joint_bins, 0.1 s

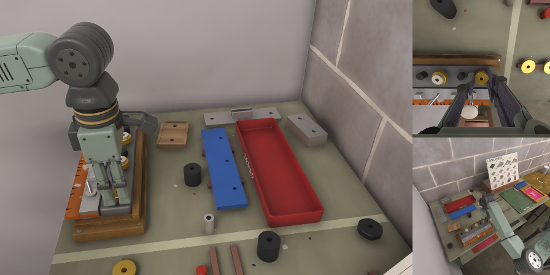R joints -43 103 78 106 74 97 -11, 686 -96 74, 0 0 -100, -81 -58 0, 26. Torso joints 618. Base. Camera 391 -442 484, 71 39 -59, 47 -88 -3

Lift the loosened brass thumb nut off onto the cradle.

128 128 128 128 128 128 128 76 128 128 128 128
